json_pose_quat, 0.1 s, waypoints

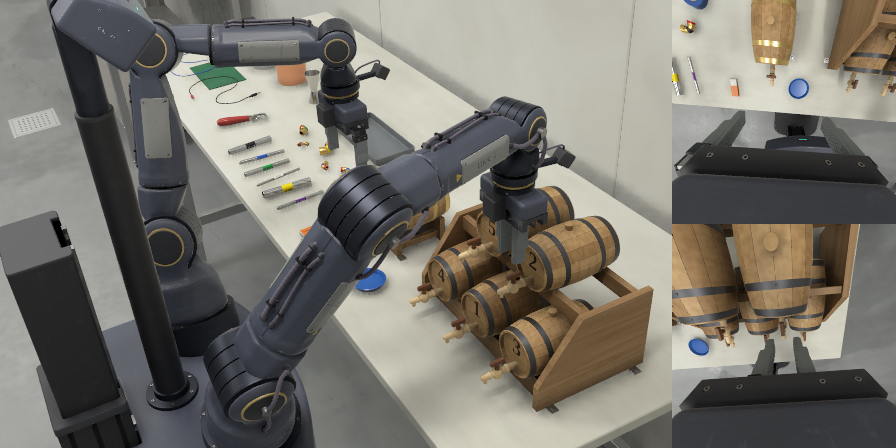R 512 -210 1089, 0 0 -100, 0 -100 0, 26. L 414 168 1117, 0 0 -100, 0 -100 0, 110. Camera -144 -1084 1887, 32 77 -56, 89 -44 -9
{"right": {"position": [0.512, -0.210, 1.089], "rotation": [0.000, 1.000, -0.001, -0.002], "gripper": 0.026}, "left": {"position": [0.414, 0.168, 1.117], "rotation": [0.001, 1.000, -0.001, 0.000], "gripper": 0.110}}

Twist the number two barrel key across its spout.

{"right": {"position": [0.519, -0.208, 1.045], "rotation": [0.000, 1.000, -0.001, 0.001]}, "left": {"position": [0.413, 0.170, 1.117], "rotation": [0.000, 1.000, 0.000, 0.000]}}
